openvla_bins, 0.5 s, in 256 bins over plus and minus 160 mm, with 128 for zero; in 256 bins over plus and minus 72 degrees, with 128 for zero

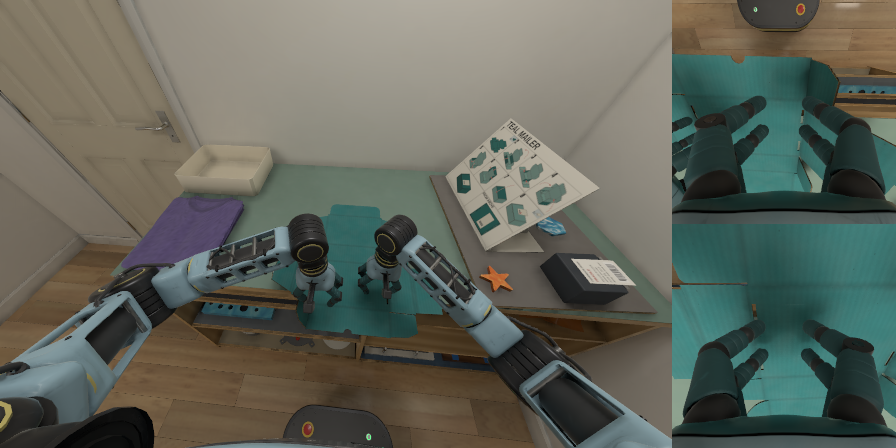R 114 173 628, -5 68 73, -99 -10 3, 38, tips 19 -27 132, 19 27 131, -19 28 131, -19 -27 132. L -39 177 558, 5 69 73, -99 -3 10, 36, tips 18 26 131, 19 -26 131, -19 -26 131, -19 26 131. Base. Camera 615, 0 -68 -73

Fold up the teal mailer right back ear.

186 79 161 131 106 148 82 128 128 128 128 128 128 128 127 127 128 128 127 144 138 177 128 127 129 83 128 128 128 128 128 128 128 128 128 128 128 128 128 128 128
